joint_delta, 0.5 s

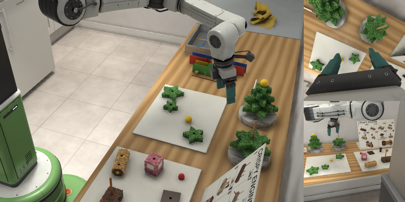R joints -66 82 96 90 -73 -79 120, 831 178 222, 15 9 -98, 55 -83 1, 85. Torso joints 602. Base. Camera 972 -904 971, -29 75 -60, 93 36 0

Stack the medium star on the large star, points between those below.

R314476499639539455399500 T501 B500500500
